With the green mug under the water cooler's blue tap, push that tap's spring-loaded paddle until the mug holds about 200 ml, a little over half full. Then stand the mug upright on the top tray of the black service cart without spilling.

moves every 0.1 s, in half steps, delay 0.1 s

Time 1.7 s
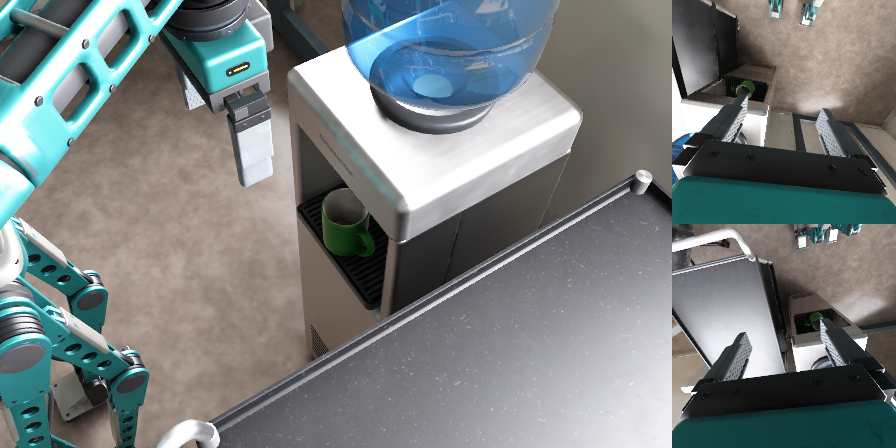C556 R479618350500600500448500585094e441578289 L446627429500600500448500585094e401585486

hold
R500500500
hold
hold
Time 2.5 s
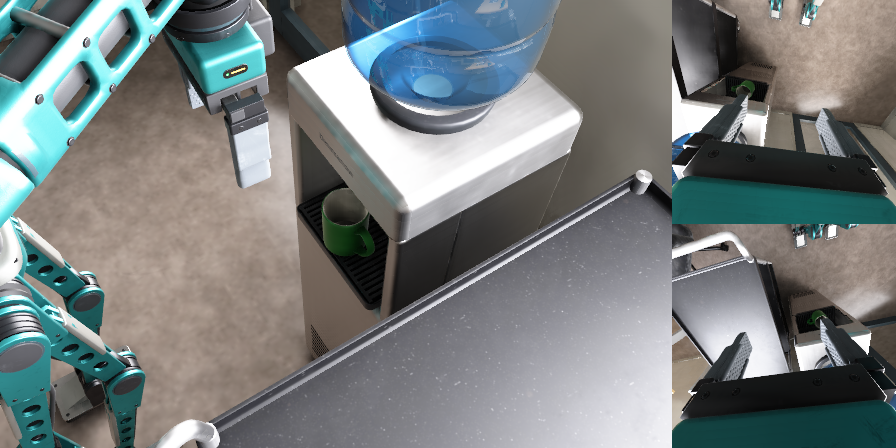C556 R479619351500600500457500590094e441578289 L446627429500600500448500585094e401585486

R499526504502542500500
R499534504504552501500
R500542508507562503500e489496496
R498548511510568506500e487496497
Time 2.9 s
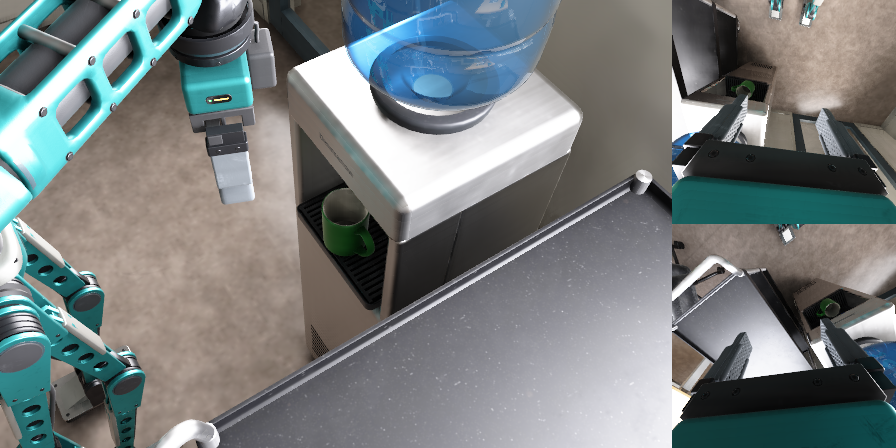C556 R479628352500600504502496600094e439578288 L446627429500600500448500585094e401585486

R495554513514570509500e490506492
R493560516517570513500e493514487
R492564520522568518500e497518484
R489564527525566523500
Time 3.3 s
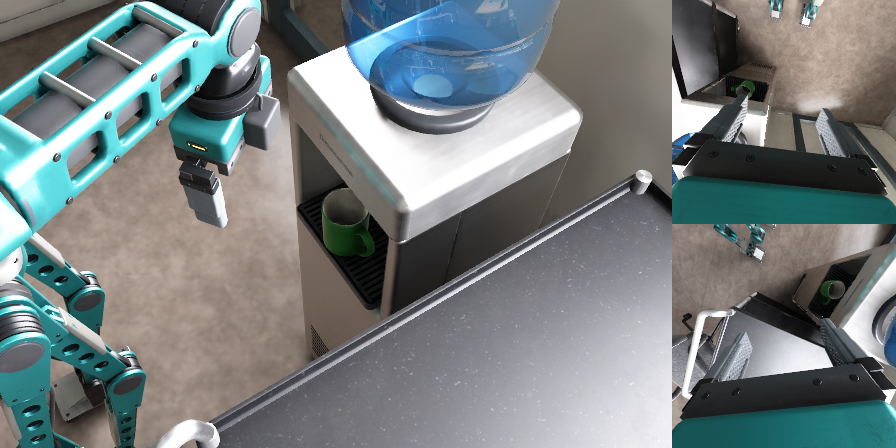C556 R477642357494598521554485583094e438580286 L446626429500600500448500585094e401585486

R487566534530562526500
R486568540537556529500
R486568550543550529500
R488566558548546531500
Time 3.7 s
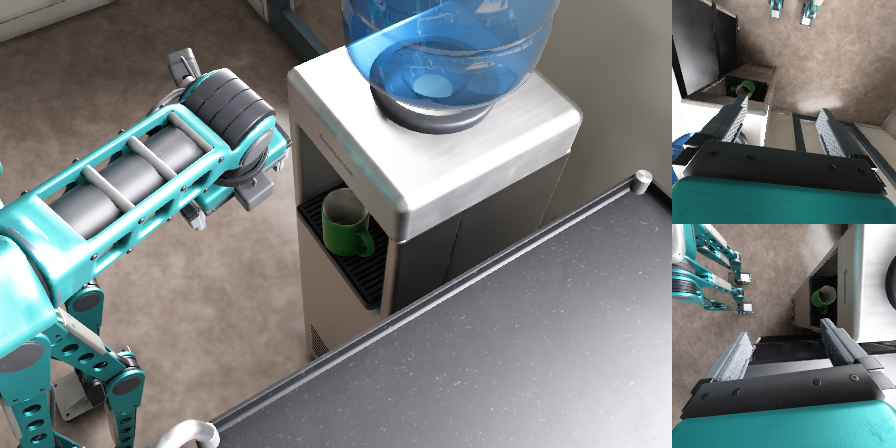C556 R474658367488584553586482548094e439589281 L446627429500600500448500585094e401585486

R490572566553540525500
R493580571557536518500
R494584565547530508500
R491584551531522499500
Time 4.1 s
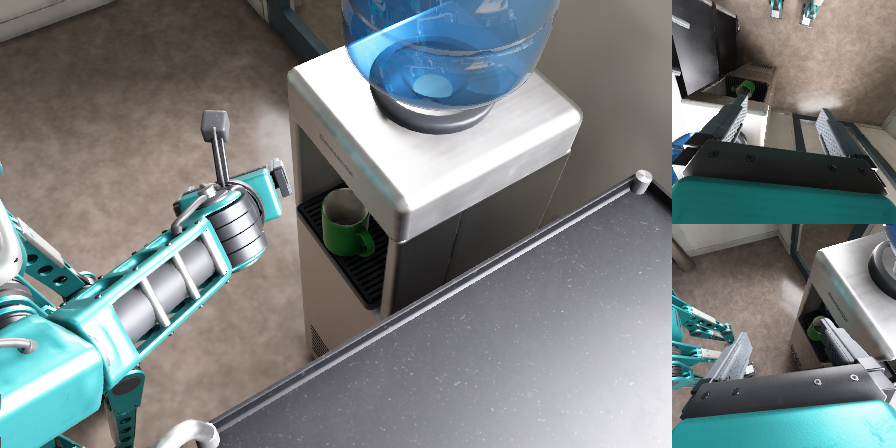C556 R473673380495559580596481519094e445606278 L446627429500600500448500585094e401585486

R487574536517514494500
R487564523508508490500
R487548515502504491500
R490532508499502494500
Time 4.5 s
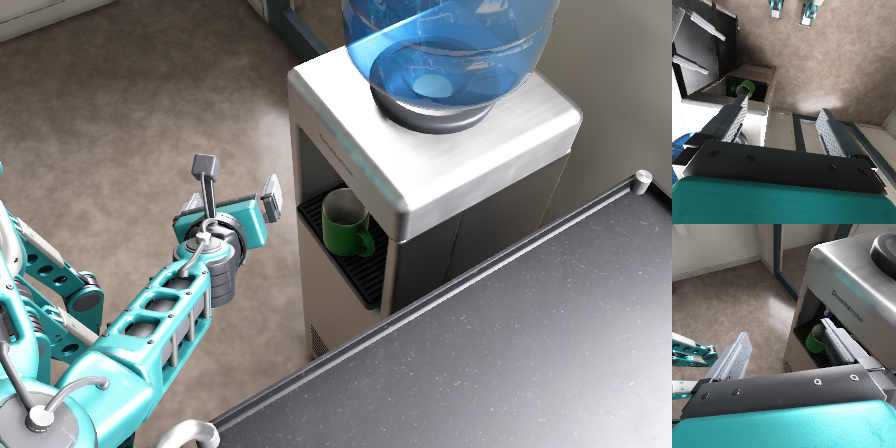C556 R470687386504552585596475510094e451619280 L446627429500600500448500585094e401585486

R494518501
R498506498
hold
hold
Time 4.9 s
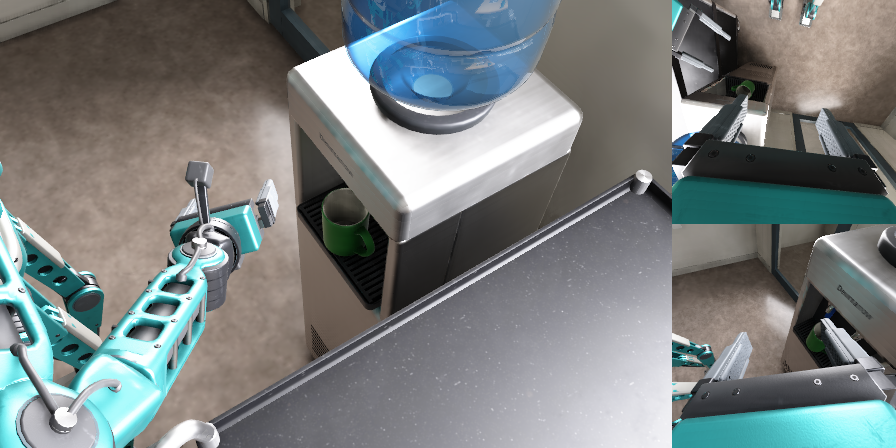C556 R469690387505552585596474510094e452620280 L446627429500600500448500585094e401585486

R500500500
R505504503500504500500
R511514506500510502500
R522524507499516506500
R531534512500524510500
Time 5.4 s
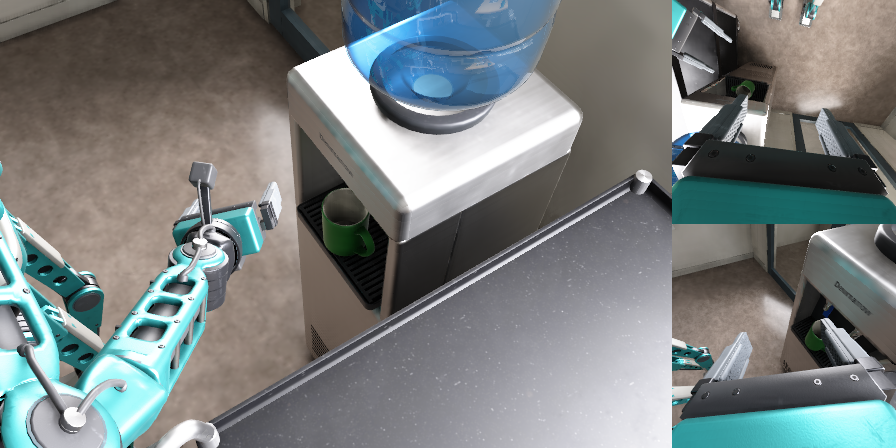C556 R473694388512553584597477501094e453623282 L446627429500600500448500585094e401585486

R536546515501532512500
R540560514499538515500
R540568516498542517500e530554532
R538578516498546517500e532560542
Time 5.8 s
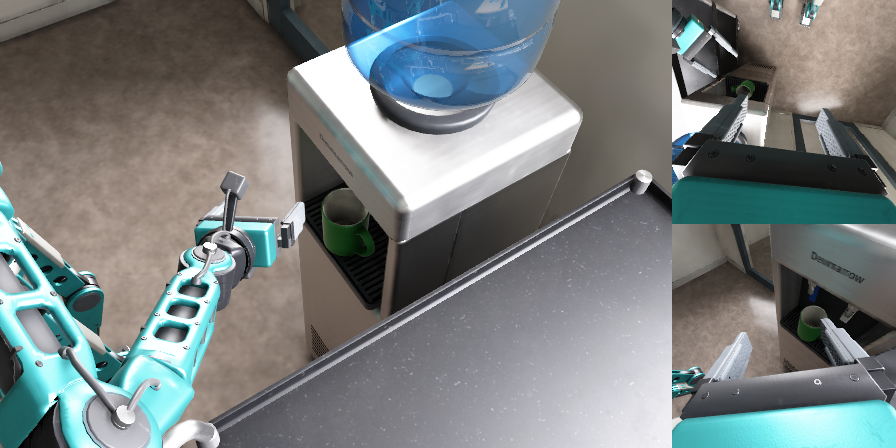C556 R481705391527555579596487476094e459634287 L446627429500600500447500585094e401585486

R536582517497548515500e529566549
R528588514497550513500e529570557
R522586516496550511500e527570566
R514582515495550507500e522568575
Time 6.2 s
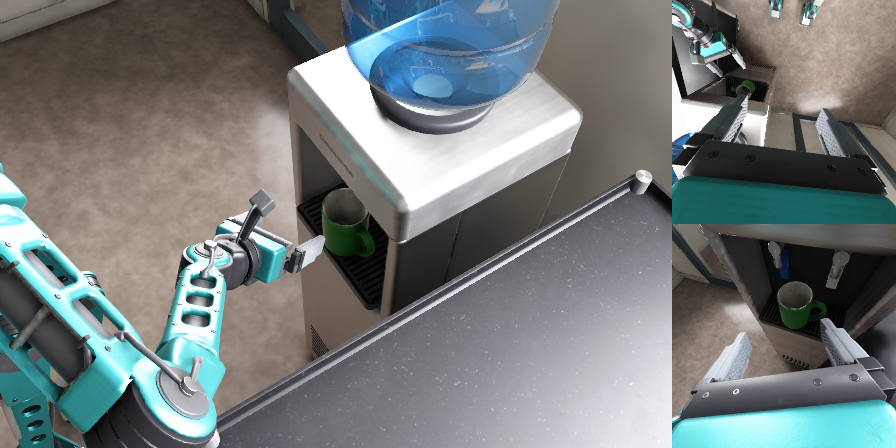C556 R488725395548560563581496442094e465649300 L446627429500600500448500585094e401585486

R505572515497548503500e520564582
R499560516500546498500e515558587
R496546517500544492500e509554590
R494530518501540485500e505548591
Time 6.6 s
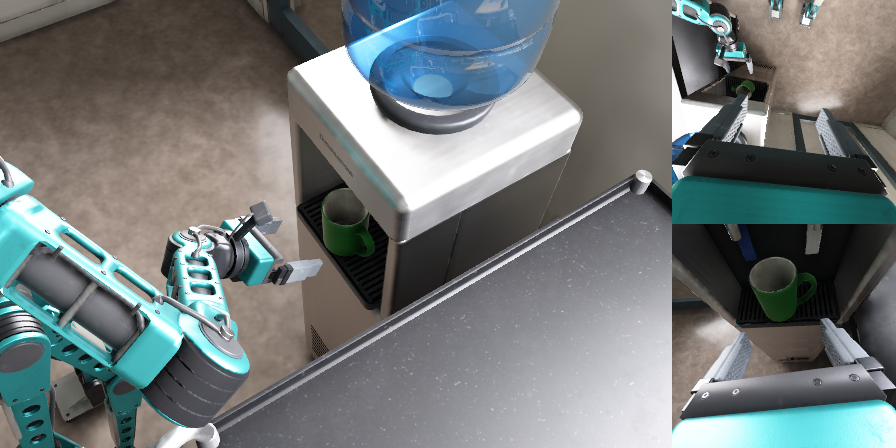C556 R488739399571558540552495415094e469663319 L446627429500600500448500585094e401585486

R490516521504536483500e501540588
R490502521508530480500e496532585
R488490521511526477500e493526579
R486484521511522477500e489522572
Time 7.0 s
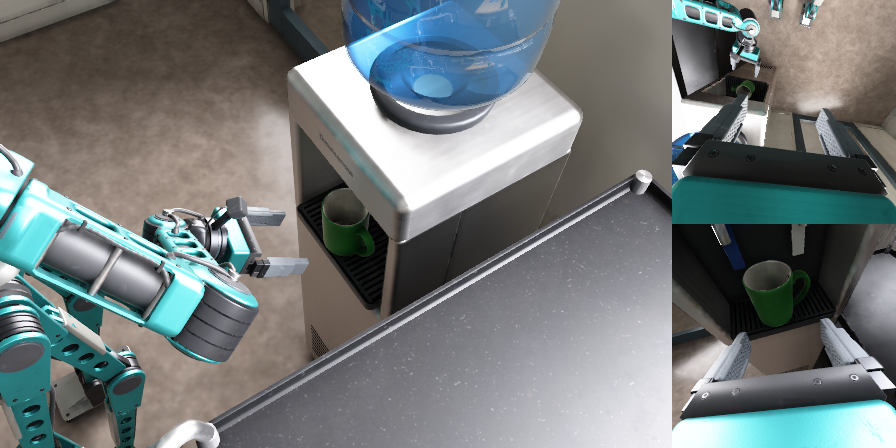C556 R486739403585546527533494406094e468670337 L446627429500600500448500585094e401585486

R486478521512518479500e489516564
R490476519512514481500e489510554
R491478514511510483500e490508541
R490484510508506488500e492506530
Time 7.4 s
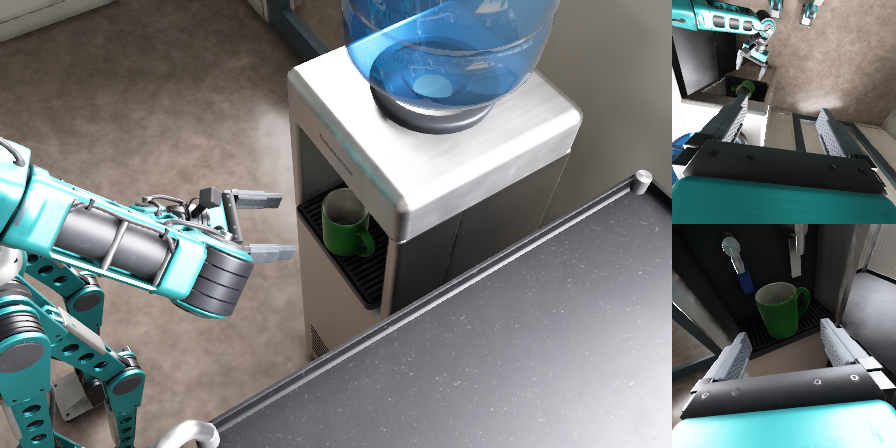C556 R483734407593530520522499402094e466673349 L446627429500600500448500585094e401585486

R493490508505504493500e494504520
R499496504501502496500
R500500500
hold
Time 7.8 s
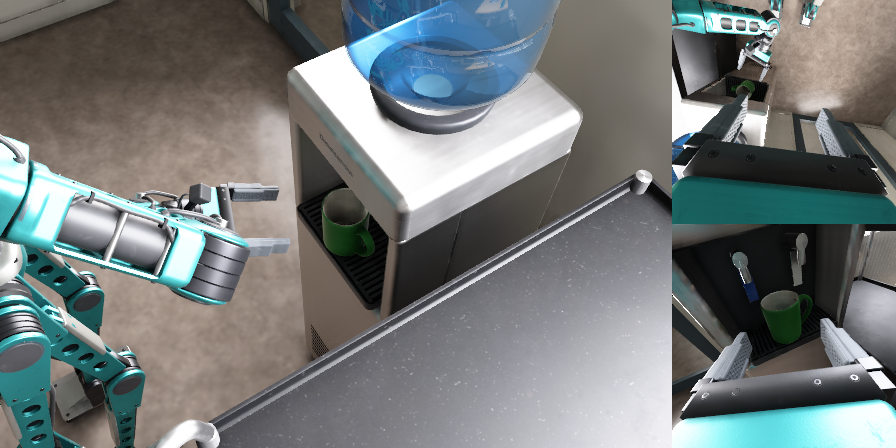C556 R482733408595526519520500402094e465673352 L446627429500600500448500585094e401585486

hold
R509502502500502500500
R518506506500506500500
R530510514502510502500
R541514518500514502500
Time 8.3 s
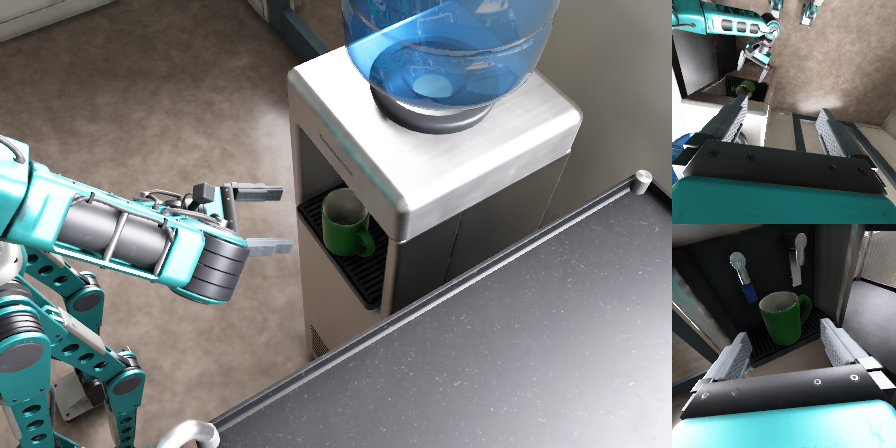C556 R485734409595526516517500401094e465674354 L446627429500600500448500585094e401585486

R551514518500518500500
R557516516500520500500
R559518516500516500500
R558516514500510500500
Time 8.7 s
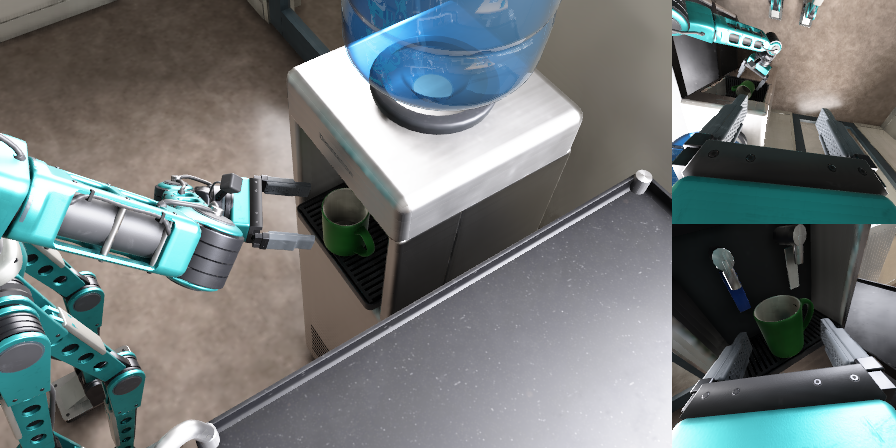C556 R497738413597526503503500400094e462675360 L446627429500600500447500585094e401585486

R555514510
R549512510500500502500
R536510506
R523506501
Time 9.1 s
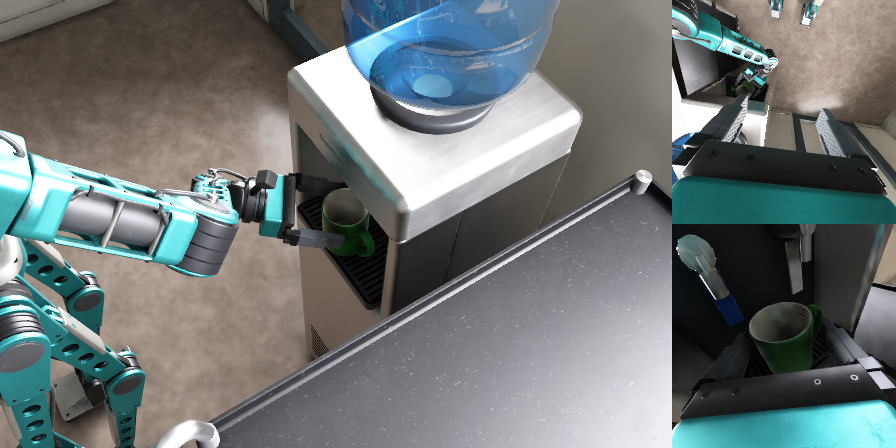C556 R509741415597526500500500400094e461675363 L446627429500600500448500585094e401585486

R510504500
hold
R500500500
R500500500500500500460
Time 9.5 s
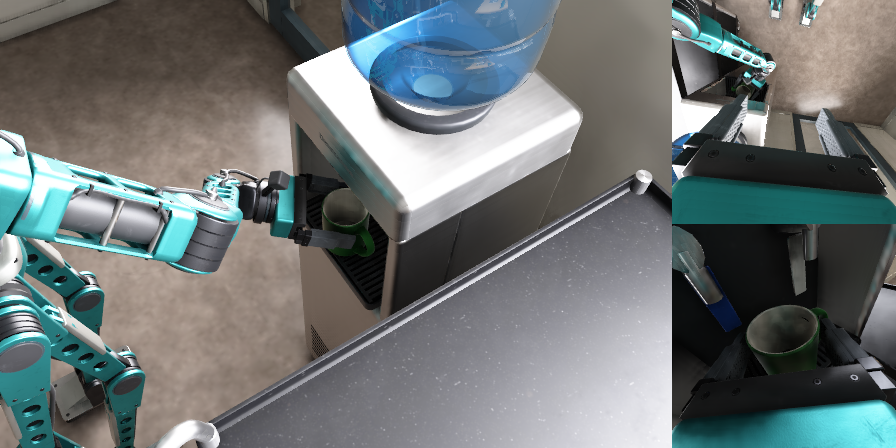C556 R511741415596526500500500400094e461675363 L446627429500600500448500585094e401585486

R500500500500500500460
R500500500500500500460
R500500500500500500460
R500500500500500500490
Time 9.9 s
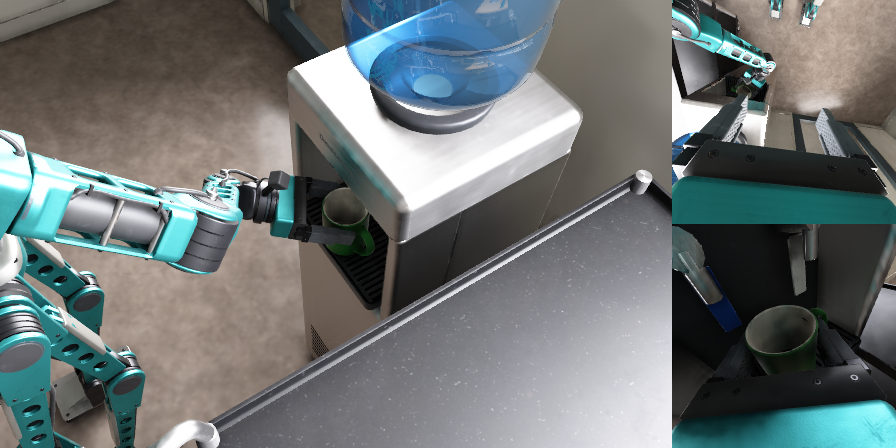C556 R511741415596526500500500400079e461675363 L446627429500600500448500585094e401585486

R500500500500500500490
R500500500500500500490
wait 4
R500496500500494500500
R498490500500488500500
R497486503500480498500e526482478
R493486506502474498500
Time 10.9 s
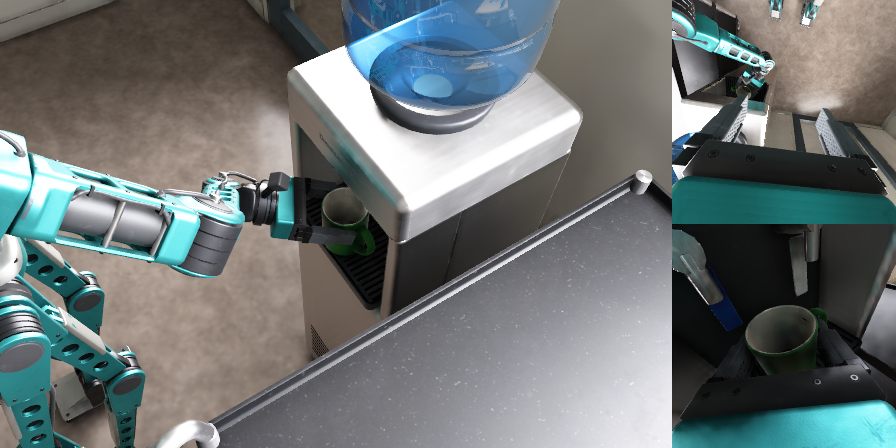C556 R510740416596527507507500400079e464673360 L446627429500600500448500585094e401585486

R492488508502472498500
R490492512500472498500
R488496519500472498500
R487498523500472500500
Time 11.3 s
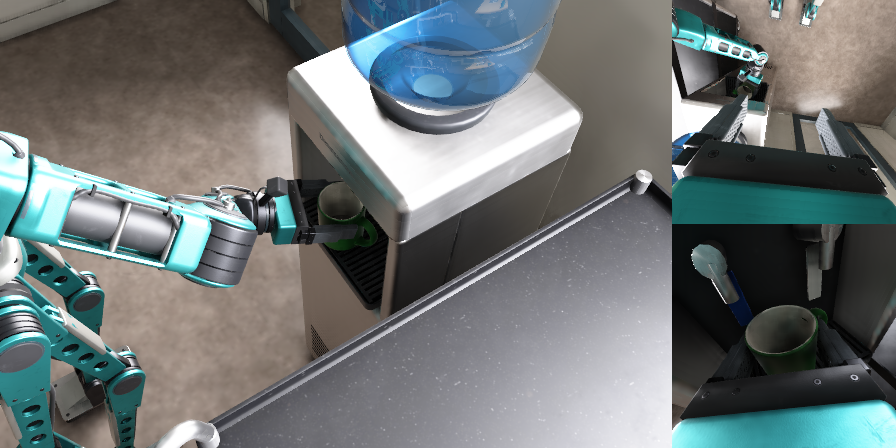C556 R508738418593525527528500404079e469669355 L446627429500600500448500585094e401585486

R491498524500480500500
R496498519
R498500511502498498500
R498500502
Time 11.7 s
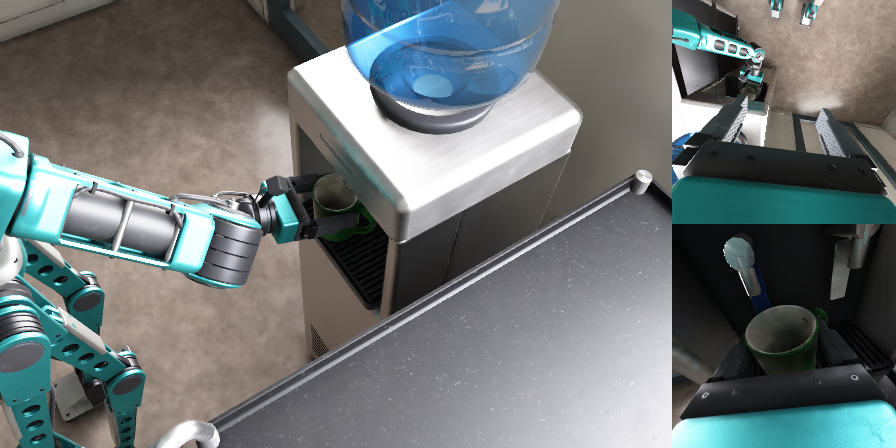C556 R507738423589525538539501408079e469669355 L446627429500600500448500585094e401585486

hold
hold
R505498505500500500500
R512498508
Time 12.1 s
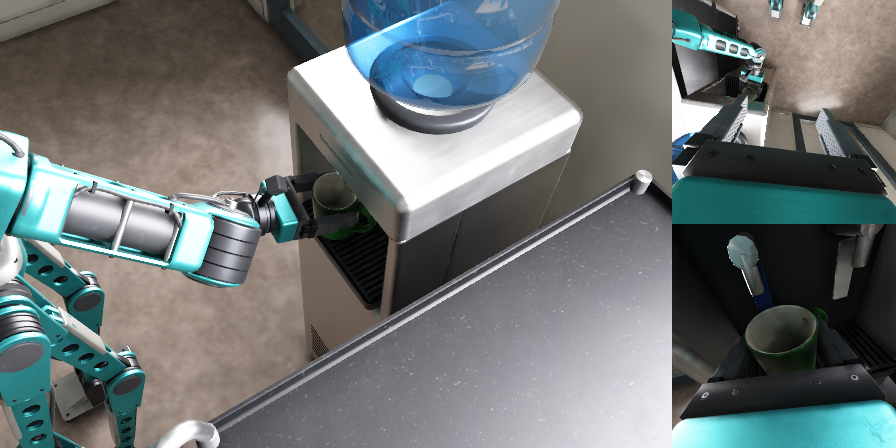C556 R507738423589525539540501408079e469669355 L446627429500600500448500585094e401585486

R512498508
R512498508
R512498508
R511498506
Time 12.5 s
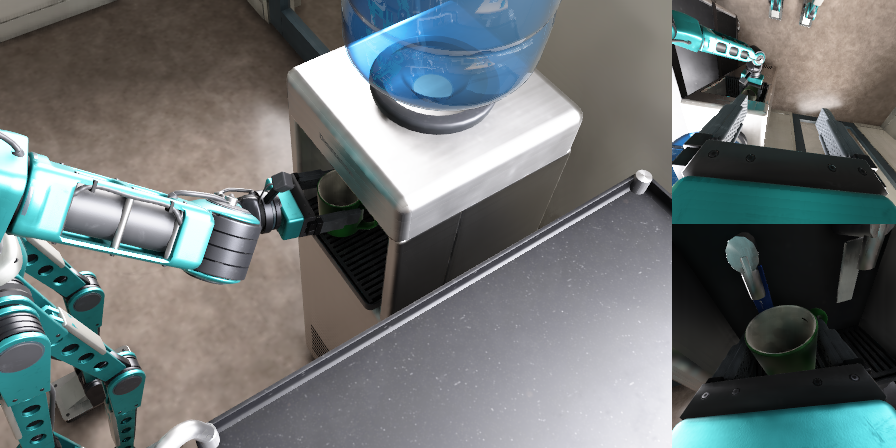C556 R510738425589525539540501408079e469669357 L446627429500600500448500585094e401585486

R509500504
R507498503
hold
hold
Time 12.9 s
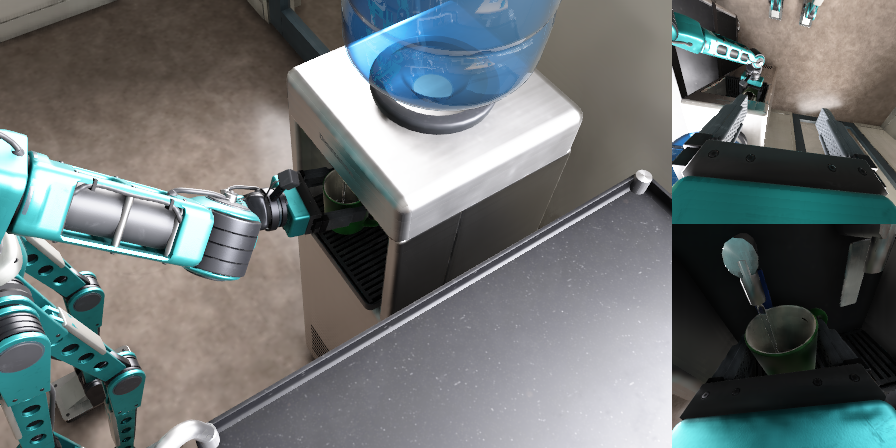C556 R511738425589525539540501408079e469669357 L446627429500600500448500585094e401585486

hold
hold
hold
hold
